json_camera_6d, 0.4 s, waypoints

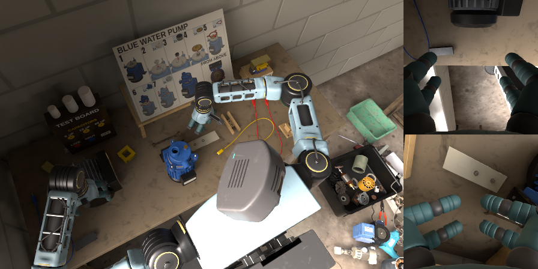R 1 -38 1254, -3 45 89, -58 72 -38, 20, tips 19 -18 109, 19 18 109, -19 18 109, -19 -18 109. L -351 210 984, -4 45 89, 88 -41 24, 86, tips 19 51 131, 19 -51 131, -19 -51 131, -19 51 132. Base. Camera 2009, 4 -45 -89
{"right": {"position": [0.001, -0.038, 1.254], "rotation": [0.812, 0.532, -0.238, -0.582, 0.717, -0.384], "gripper": 0.020, "thumb": [0.019, -0.018, 0.109], "index": [0.019, 0.018, 0.109], "middle": [-0.019, 0.018, 0.109], "ring": [-0.019, -0.018, 0.109]}, "left": {"position": [-0.351, 0.210, 0.984], "rotation": [-0.478, -0.794, 0.375, 0.877, -0.413, 0.244], "gripper": 0.086, "thumb": [0.019, 0.051, 0.131], "index": [0.019, -0.051, 0.131], "middle": [-0.019, -0.051, 0.131], "ring": [-0.019, 0.051, 0.132]}, "base": [0.000, 0.000, 0.000]}

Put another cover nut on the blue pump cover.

{"right": {"position": [-0.004, 0.012, 1.343], "rotation": [0.515, 0.774, -0.367, -0.856, 0.446, -0.261], "gripper": 0.020, "thumb": [0.019, -0.018, 0.109], "index": [0.019, 0.018, 0.109], "middle": [-0.019, 0.018, 0.109], "ring": [-0.019, -0.019, 0.109]}, "left": {"position": [-0.351, 0.210, 0.984], "rotation": [-0.478, -0.794, 0.375, 0.877, -0.412, 0.245], "gripper": 0.087, "thumb": [0.019, 0.051, 0.131], "index": [0.019, -0.051, 0.131], "middle": [-0.019, -0.052, 0.131], "ring": [-0.019, 0.052, 0.131]}, "base": [0.000, 0.000, 0.000]}
